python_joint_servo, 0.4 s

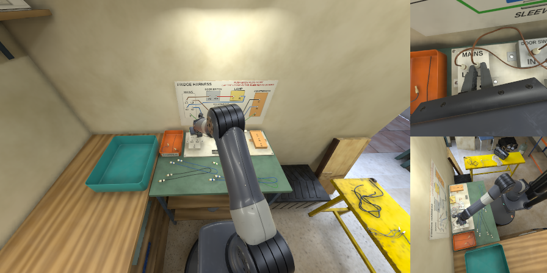R joints -19 59 66 -9 20 12, 711 207 71, 56 14 -82, 23 -97 0, 11. Torso joints 480. Base. Head 0 45. Camera 23 154 728, 71 0 -71, 0 -100 0
arm.servo_j([-0.324, 1.022, 1.159, -0.150, 0.347, 0.216])
arm.gripper.move(0.011)
torso.move(0.480)
base.move(0.000, 0.000, 0.000)
head.move(0.000, 0.786)

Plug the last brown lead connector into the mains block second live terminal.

arm.servo_j([-0.322, 1.034, 1.159, -0.153, 0.337, 0.216])
arm.gripper.move(0.000)
head.move(-0.003, 0.786)
